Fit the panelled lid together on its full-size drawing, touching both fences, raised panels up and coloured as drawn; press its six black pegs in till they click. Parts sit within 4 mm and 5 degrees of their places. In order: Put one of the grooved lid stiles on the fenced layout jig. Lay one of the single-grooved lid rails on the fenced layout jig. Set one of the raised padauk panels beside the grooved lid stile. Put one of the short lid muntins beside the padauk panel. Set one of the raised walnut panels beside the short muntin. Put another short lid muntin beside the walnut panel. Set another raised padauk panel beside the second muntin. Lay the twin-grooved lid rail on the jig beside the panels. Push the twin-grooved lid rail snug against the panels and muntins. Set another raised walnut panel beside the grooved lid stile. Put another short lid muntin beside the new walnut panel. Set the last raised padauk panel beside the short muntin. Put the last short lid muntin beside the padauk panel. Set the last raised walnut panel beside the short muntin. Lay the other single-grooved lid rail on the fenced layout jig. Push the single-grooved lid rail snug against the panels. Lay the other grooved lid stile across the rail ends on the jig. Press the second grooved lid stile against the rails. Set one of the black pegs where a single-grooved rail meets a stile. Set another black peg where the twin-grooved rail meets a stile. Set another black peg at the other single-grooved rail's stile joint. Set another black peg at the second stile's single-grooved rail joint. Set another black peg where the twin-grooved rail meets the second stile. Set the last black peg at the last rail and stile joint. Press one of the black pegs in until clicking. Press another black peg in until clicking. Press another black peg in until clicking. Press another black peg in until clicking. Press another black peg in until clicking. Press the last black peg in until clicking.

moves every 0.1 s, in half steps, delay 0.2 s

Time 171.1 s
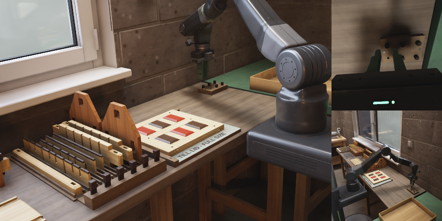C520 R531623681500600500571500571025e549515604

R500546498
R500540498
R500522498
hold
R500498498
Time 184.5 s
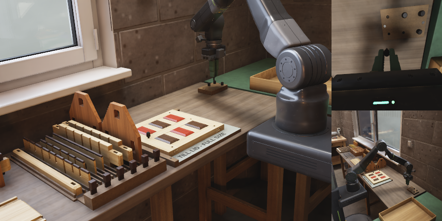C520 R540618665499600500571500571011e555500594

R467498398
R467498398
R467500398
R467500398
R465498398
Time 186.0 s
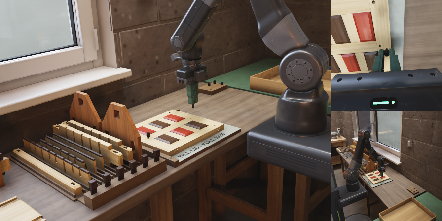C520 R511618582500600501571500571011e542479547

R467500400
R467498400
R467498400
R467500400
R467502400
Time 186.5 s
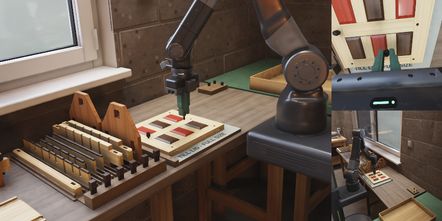C520 R502618555499600501571500571011e539477531

R467504402
R470512417
R477520437
R488516467
hold
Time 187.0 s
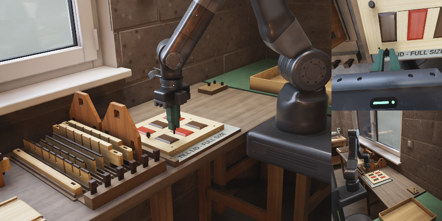C520 R493619529499600501571500571011e536479516

R500498500
hold
R500502500
R502514502500500498500
R504524504
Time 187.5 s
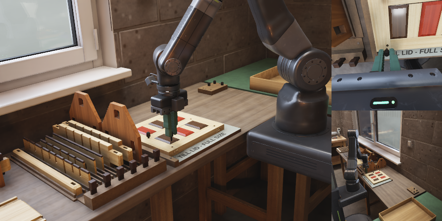C520 R491621524499600500571501571011e534481514

R502526504
R502520502
R502516500
R502514500
R502510500
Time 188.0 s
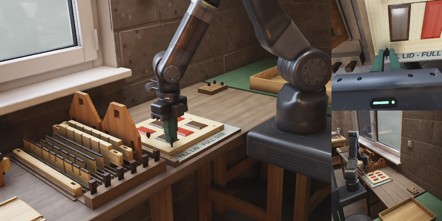C520 R491626524500600500571500571011e529484513

hold
hold
hold
R500500502500500500511
hold
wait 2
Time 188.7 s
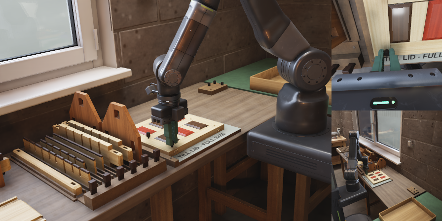C520 R492629524500600500571500571011e527485513

R502500500
hold
R504484504500500502503
R505458512
R512454535
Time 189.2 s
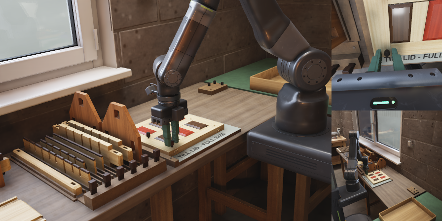C520 R491629524500600500571500571025e526485513

R522474571
R529494597
R529500603
R531502602
R531502602
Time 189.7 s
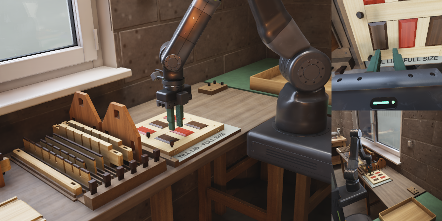C520 R496622541499600500571501571025e534480522

R531500602
R529500603
R529500603
R529500603
R529500603
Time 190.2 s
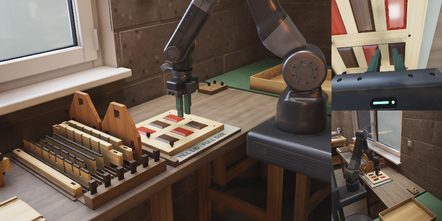C520 R504622568500600500571501571025e535481539

R529502603
R529502603
R529500603
R531500600
R531500600
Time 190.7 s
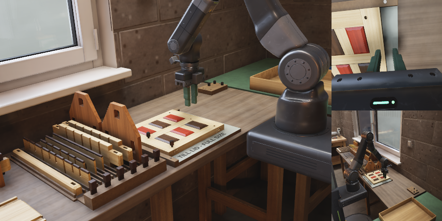C520 R512622596499600500571501571025e538484556

R529500601
R529500601
R529500601
R529500601
R529500601
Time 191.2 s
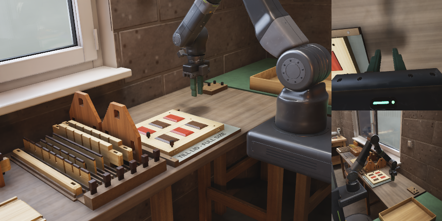C520 R520623624500600500571500571025e543489572

R529500601
R529498601
R529498599
R529500599
R529500601
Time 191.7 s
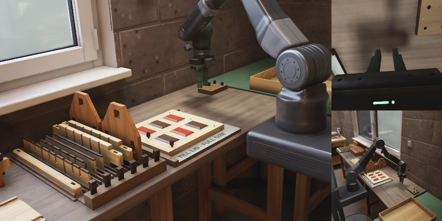C520 R528623652500600500571500571025e547498587

R529500601
R527500599
R525500591
R522500577
R517498551
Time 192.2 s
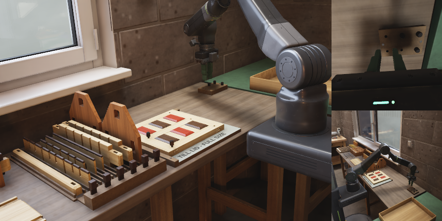C520 R536623679500600500571500571025e551511603

R507498520
hold
hold
hold
R500518498
